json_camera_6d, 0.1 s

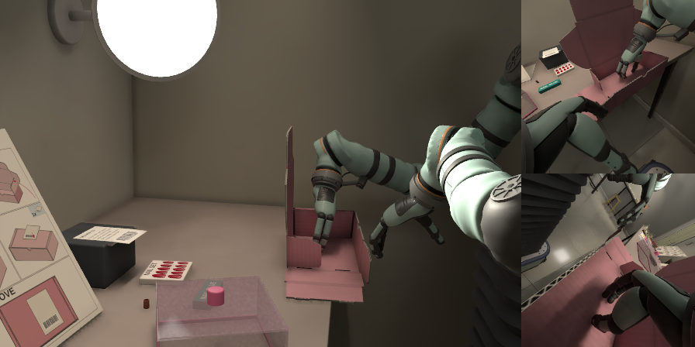R 121 143 1065, -19 95 25, -15 22 -96, 30, tips 12 18 104, 18 60 105, 4 61 105. L 250 120 868, 34 78 53, 93 -20 -30, 81, tips 13 11 103, 18 -89 104, 4 -90 105. Base. Camera 1120, 3 -98 -17
{"right": {"position": [0.121, 0.143, 1.065], "rotation": [0.969, 0.225, -0.103, -0.154, 0.222, -0.963], "gripper": 0.030, "thumb": [0.012, 0.018, 0.104], "index": [0.018, 0.060, 0.105], "middle": [0.004, 0.061, 0.105]}, "left": {"position": [0.250, 0.120, 0.868], "rotation": [0.131, -0.596, 0.792, 0.932, -0.198, -0.304], "gripper": 0.081, "thumb": [0.013, 0.011, 0.103], "index": [0.018, -0.089, 0.104], "middle": [0.004, -0.090, 0.105]}, "base": [0.000, 0.000, 0.000]}

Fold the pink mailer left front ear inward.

{"right": {"position": [0.121, 0.150, 1.067], "rotation": [0.970, 0.223, -0.100, -0.154, 0.236, -0.959], "gripper": 0.038, "thumb": [0.013, 0.018, 0.104], "index": [0.020, 0.076, 0.106], "middle": [0.004, 0.060, 0.105]}, "left": {"position": [0.236, 0.139, 0.870], "rotation": [0.129, -0.596, 0.792, 0.930, -0.204, -0.305], "gripper": 0.081, "thumb": [0.013, 0.011, 0.103], "index": [0.018, -0.089, 0.104], "middle": [0.004, -0.090, 0.105]}, "base": [0.000, 0.000, 0.000]}
